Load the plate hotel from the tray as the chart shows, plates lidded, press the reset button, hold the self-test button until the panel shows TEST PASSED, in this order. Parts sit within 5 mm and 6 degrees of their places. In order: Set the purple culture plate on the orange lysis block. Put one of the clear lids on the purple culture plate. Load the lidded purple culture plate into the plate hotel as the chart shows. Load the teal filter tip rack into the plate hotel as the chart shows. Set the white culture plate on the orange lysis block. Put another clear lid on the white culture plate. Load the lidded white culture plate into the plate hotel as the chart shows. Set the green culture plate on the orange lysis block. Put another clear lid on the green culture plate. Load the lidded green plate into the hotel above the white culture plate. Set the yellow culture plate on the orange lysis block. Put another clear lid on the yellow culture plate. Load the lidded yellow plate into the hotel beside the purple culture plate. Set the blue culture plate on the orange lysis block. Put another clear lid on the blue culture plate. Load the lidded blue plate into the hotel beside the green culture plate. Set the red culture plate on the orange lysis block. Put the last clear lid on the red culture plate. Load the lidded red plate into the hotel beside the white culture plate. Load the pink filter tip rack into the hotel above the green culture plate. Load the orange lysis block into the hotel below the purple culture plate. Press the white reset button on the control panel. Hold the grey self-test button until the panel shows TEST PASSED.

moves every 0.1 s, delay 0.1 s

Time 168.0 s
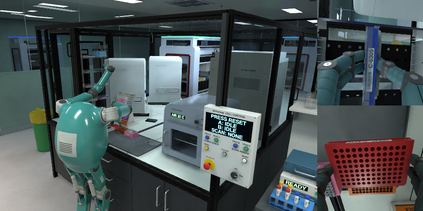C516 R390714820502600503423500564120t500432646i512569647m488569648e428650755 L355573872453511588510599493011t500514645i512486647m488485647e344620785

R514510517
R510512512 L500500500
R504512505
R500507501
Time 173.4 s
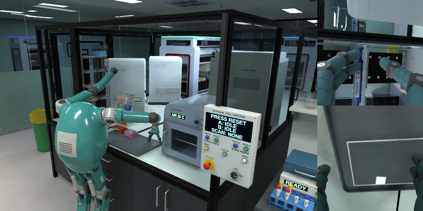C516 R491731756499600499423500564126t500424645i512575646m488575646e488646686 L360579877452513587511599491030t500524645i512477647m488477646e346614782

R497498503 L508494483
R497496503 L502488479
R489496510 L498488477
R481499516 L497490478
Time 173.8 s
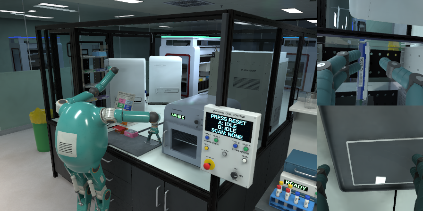C516 R489730757499600499423500564126t500424645i512575646m488575646e488645687 L363576870452513587511599491030t500524645i512477647m488477646e348616781

R486505512 L499494487
R496508504
R500508500
R500506500
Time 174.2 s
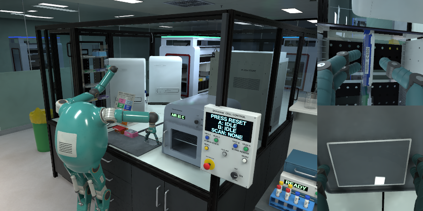C516 R484731761499600499423500564126t500424645i512575646m488575646e487648691 L363574864452513587511599491030t500524645i512477647m488477646e349619781

hold
L499500500
R500501499
hold
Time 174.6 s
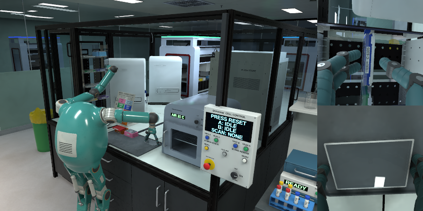C516 R484733761499600499423500564126t500423645i512575646m488575646e487649692 L363574864452513587511599491030t500524645i512477647m488477646e349619781

R500501500t500506501i500495501m500494501 L501500500
Rt500507501i500494501 L504500497500503500500
R501502501 L508500492500507500500
Rt500505500i500495500m500495500 L512502488500510500500
Rt500505502i500497501m500496501 L514505485500512500500
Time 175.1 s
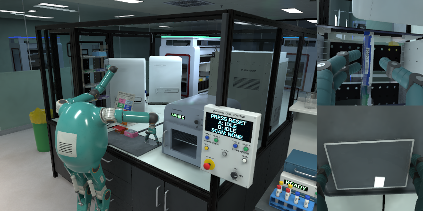C516 R484733762499600499423500564126t500427645i512572646m488572646e487649692 L364574863457513589511599490030t500524645i512477647m488477646e349622781

R501501501t500513504i500491503m500490503 L509517485500512500500
R501499500t500521506i500485505m500484505 L501531485500511500500
R500492500t500523505i500482505m500482505 L495543485500511500500
R500483500t500523504i500482504m500481504 L492549484500511500500
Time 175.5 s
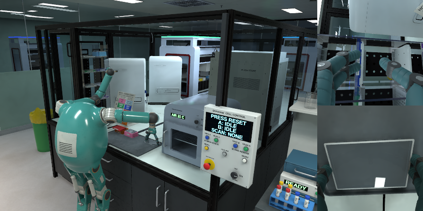C516 R484732762499600499423500564124t500429646i512571647m488570647e487649692 L368581856474513596509599489030t500524645i512477647m488477646e350638782

R499469501 L491552484500511501500
R496460502 L492552484500511501500
R484466509m500482504 L491553485500511500500
R472478519501500500500 L492553485500511500500
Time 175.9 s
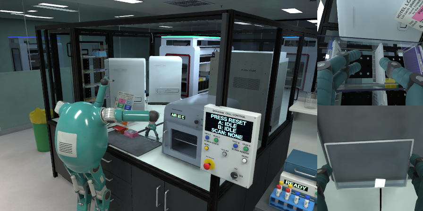C516 R483720762499600499423500564123t500429646i512570647m488570647e488643690 L365604849491513599506599488030t500524645i512477647m488477646e346666778

R462489527e494501526 L492554485499511500500
R458496531501500500500e491505533 L492552485499511500500
R457500532501500500500e489509535 L492552485500511500500
R457501532501500500500e486510536 L492553486500512500500
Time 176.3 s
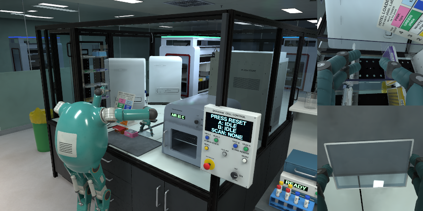C516 R468714773499600501423499564123t500429646i512570647m488570647e485643700 L362627842509513599504599487030t500524645i512477647m488477646e338690767

R457500533502500500500e483509537 L493553488499512500500
R456499532502500500500e481507536 L495552489500512500500
R456501531502500500500 L497555489500512500500
R456500532 L498554488499512500500
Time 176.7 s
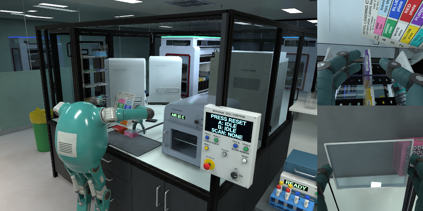C516 R449714787500600502423498564123t500429646i512570647m488570647e478647717 L360650836526513596501599486030t500524645i512477647m488477646e322709752

R456499533502500500500 L501552486499513501500
R456500532 L504552483499515501500
R456500532502500500500 L508550480498516501500
R456500532 L513548479497517501500
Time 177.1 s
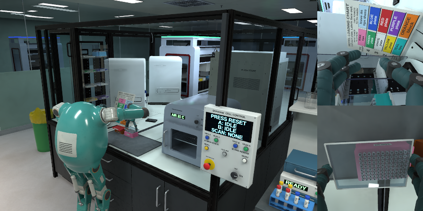C516 R429714801500600504423497564123t500429646i512570647m488570647e465650733 L360674829545514588498599485030t500524645i512477647m488477646e303719736

R456499532502500500500 L519546479497518501500
R457500532502500499500e457497529 L523544481497518501500
R459500531e455495526 L526542482496518501500
R462500528502500500500e455497521 L528542484496518502500
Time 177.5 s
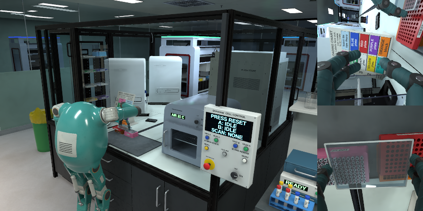C516 R410714816501600507424496564123t500429646i512570647m488570647e447650747 L369694820566518573492598483030t500524645i512477647m488477646e286720729

R471500521e464499514 L528541485497517502500
R481499514 L525537487497516501500
R491501506501500500500 L518529490497512501500
L512518494499508501500
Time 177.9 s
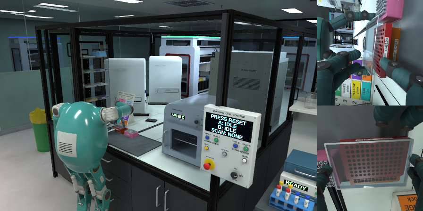C516 R396714825501600508424496564123t500429646i512570647m488570647e431649754 L381712812581523553486597480030t500524645i512477647m488477646e276717737

R500500500 L507509496
L502503499500502500500
R500500500
hold
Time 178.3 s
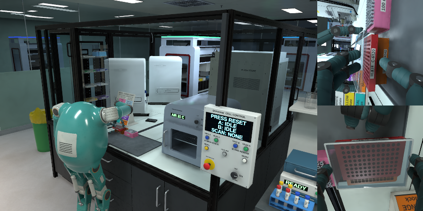C516 R396714826501600509424495564123t500429646i512570647m488570647e430649754 L385717810585524547484597481030t500524645i512477647m488477646e273715742

R500500500
R500503500
R500506500
R499507500 L500500500
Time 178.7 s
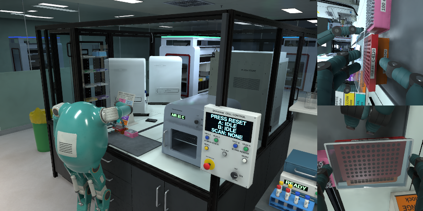C516 R396715826501600509424495564123t500429646i512570647m488570647e430650754 L385717810585524547484597481030t500524645i512477647m488477646e273715742

R499507501
R500505501
R500503501
R498501502
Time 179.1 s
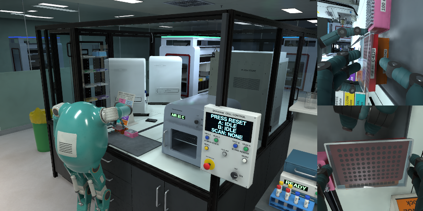C516 R396717826501600509424495564123t500429646i512570647m488570647e429651754 L385717810585524547484597481030t500524645i512477647m488477646e273715742

R498501503
R499500504499500500500
R501500505
R501502505498500501500
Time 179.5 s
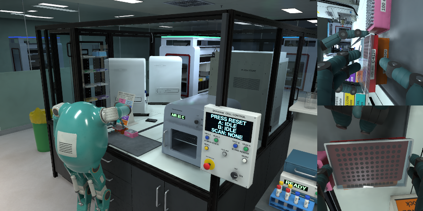C516 R395718827501600508424496564123t500429646i512570647m488570647e426651755 L385717810585524547484597481030t500524645i512477647m488477646e273715742

R500503503496500501500
R499504502496500500500
R500504502497500500500
R500503501497500500500
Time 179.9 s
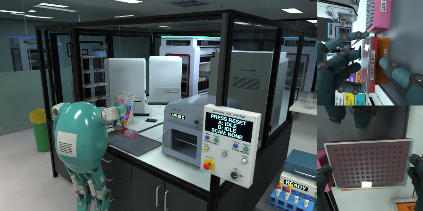C516 R395719829500600503424498564123t500429646i512570647m488570647e419651756 L385717810585524547484597481030t500524645i512477647m488477646e273715742

R500502500498500500500
hold
hold
Rt500517504i500487503m500487503 L504504506500501500500
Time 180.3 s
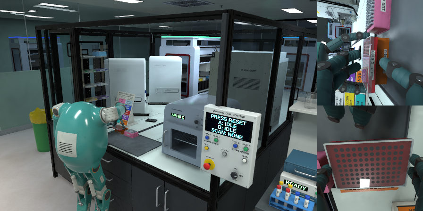C516 R395720829500600500424500564123t500429646i512570647m488570647e415651757 L385717810585524547484597481030t500524645i512477647m488477646e273715742

R500499500t500506501i500496501m500496501 L507507513
R500498501t500499500i500501500m500501500 L510508517500502500500
R501497501t500498500i500502500m500502500 L512508518
R500490500t500497501i500503500m500503500 L511505516500501500500
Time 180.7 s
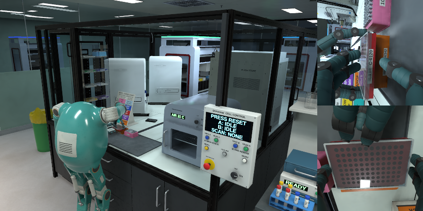C516 R395719829500600500424500565126t500427645i512571647m488571646e415651757 L388720816586524545483597481030t500524645i512477647m488477646e274713748

R501484499t500496500i500504499m500504499 L509503511
R506480496t500493497i500506497m500506497 L505501506
R513480492t500495497
R525486484m500504498
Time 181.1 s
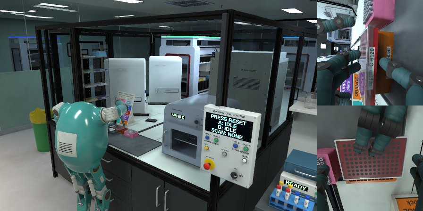C516 R397712828500600501424500564126t500422644i512576645m488576645e420648757 L391722820587524544483597481030t500524645i512477647m488477646e278711754

R534493477i500502499e553499485
R541496473e554499480
R542496472e550499477
R540496473
